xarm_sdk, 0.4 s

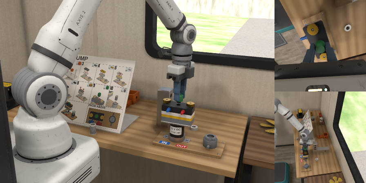R 512 -227 183, 0 0 -100, 97 -22 0, 26. Base. Camera -508 -542 566, 85 40 -33, 43 -90 1
arm.set_servo_cartesian([512.2, -227.3, 182.9, -179.8, -0.2, 77.0])
arm.set_gripper_position(203)
base.move(0.0, 0.0, 0.0)

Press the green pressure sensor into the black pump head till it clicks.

arm.set_servo_cartesian([509.3, -227.2, 176.2, -179.7, -0.2, 77.0])
arm.set_gripper_position(126)
base.move(-0.2, 0.0, 0.0)
